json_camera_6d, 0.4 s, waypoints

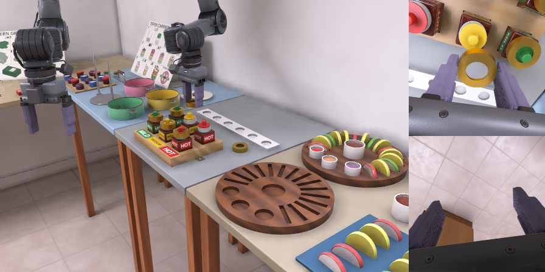R -381 -19 970, 4 93 37, 98 4 -22, 94. L -37 -119 1314, 3 91 42, -66 -30 69, 49. Base. Camera 573, -3 -91 -42
{"right": {"position": [-0.381, -0.019, 0.970], "rotation": [0.216, -0.373, 0.902, 0.975, 0.041, -0.217], "gripper": 0.094}, "left": {"position": [-0.037, -0.119, 1.314], "rotation": [-0.748, 0.302, -0.591, -0.663, -0.300, 0.686], "gripper": 0.049}, "base": [0.000, 0.000, 0.000]}

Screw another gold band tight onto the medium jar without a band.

{"right": {"position": [-0.381, -0.019, 0.970], "rotation": [0.216, -0.373, 0.902, 0.975, 0.040, -0.217], "gripper": 0.094}, "left": {"position": [-0.049, -0.105, 1.294], "rotation": [-0.064, 0.419, -0.906, -0.997, 0.002, 0.072], "gripper": 0.038}, "base": [0.000, 0.000, 0.000]}
